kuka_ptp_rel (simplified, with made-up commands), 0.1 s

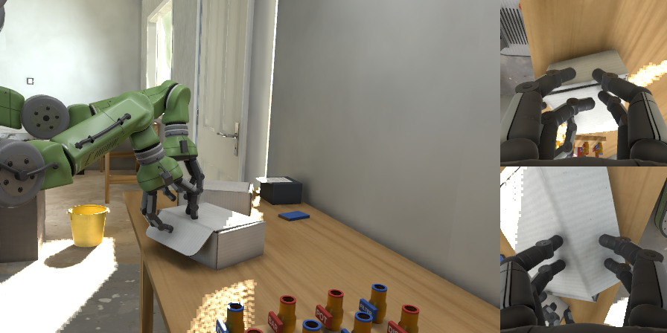R joints -38 -27 65 72 129 112 -1, 464 21 83, 40 0 -92, -92 0 -40, 44, tips 19 -33 145, 18 27 145, -18 37 146, -18 -34 145. L joints 2 -14 77 44 147 133 -44, 518 147 105, 3 -27 -96, 100 4 2, 20, tips 18 18 147, 18 -18 147, -18 8 133, -18 30 152. Torso joints 754. Base. Camera 159 -860 372, 47 86 -17, 88 -47 6

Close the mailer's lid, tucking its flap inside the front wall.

R: PTP_REL {A1 0.03, A2 0.06, A3 -0.06, A4 -0.04, A5 0.05, A6 -0.05, A7 0.02}
R: GRIP(39.5)
R: SET_middle({middle_x 0.0, middle_y -2.1, middle_z -0.5})
L: PTP_REL {A1 0.36, A2 -2.90, A3 0.52, A4 3.33, A5 -0.10, A6 -0.16, A7 4.50}
L: GRIP(19.9)
L: SET_middle({middle_x 0.0, middle_y -13.9, middle_z 8.2})
L: SET_ring({ring_x 0.0, ring_y -5.6, ring_z -2.4})
